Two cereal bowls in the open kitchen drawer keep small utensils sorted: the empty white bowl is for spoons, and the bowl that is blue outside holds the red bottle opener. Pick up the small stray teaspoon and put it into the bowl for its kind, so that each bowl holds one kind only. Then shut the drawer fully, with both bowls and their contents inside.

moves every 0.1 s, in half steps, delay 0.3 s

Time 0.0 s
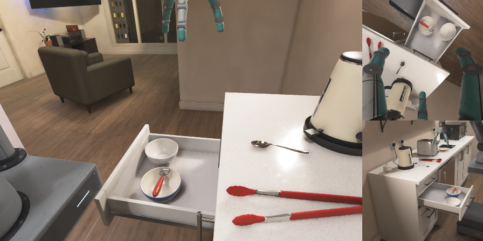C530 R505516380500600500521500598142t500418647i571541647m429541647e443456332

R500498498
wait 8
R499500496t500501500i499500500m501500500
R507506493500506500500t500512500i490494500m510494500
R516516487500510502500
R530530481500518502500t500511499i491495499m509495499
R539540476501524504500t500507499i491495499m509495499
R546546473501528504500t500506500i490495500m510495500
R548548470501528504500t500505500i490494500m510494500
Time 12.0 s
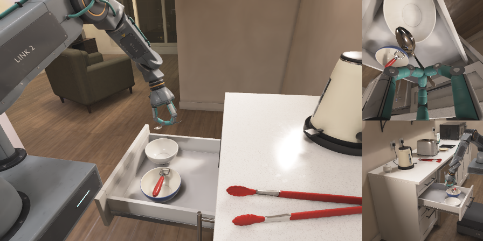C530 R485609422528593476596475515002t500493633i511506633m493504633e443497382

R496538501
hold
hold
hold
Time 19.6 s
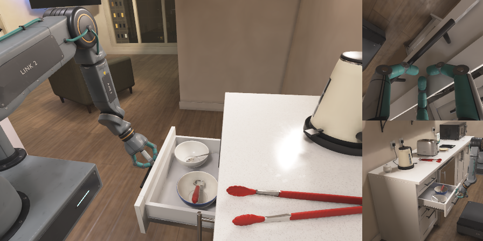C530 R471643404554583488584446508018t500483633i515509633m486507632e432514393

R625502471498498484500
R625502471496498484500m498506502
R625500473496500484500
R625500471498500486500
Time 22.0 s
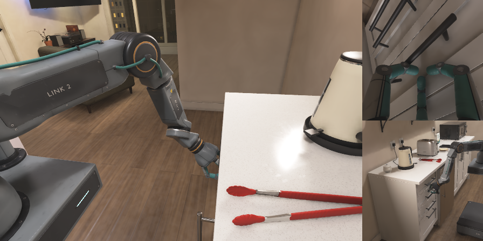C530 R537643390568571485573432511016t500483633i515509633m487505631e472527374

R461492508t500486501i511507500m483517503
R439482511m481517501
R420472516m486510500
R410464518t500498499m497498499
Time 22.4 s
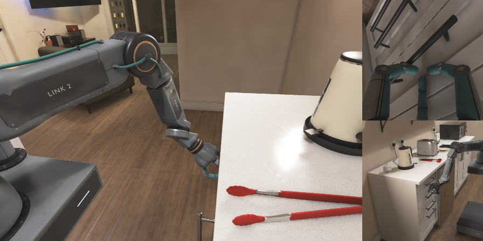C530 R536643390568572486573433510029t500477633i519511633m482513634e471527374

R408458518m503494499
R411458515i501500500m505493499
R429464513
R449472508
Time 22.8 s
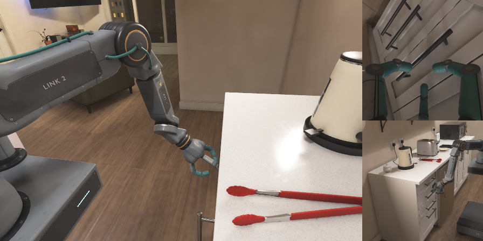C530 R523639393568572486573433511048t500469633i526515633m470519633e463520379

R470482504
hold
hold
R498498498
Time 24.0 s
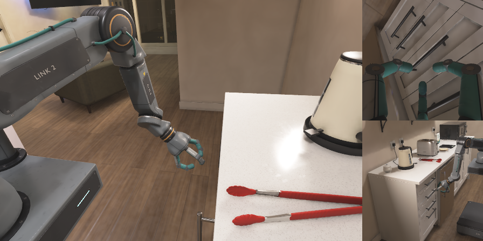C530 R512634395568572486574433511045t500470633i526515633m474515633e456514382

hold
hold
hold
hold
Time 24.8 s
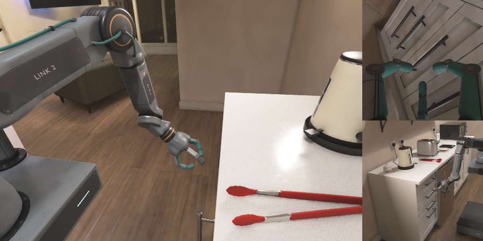C530 R512634395568572486574433511045t500470633i526515633m474515633e456514382

done
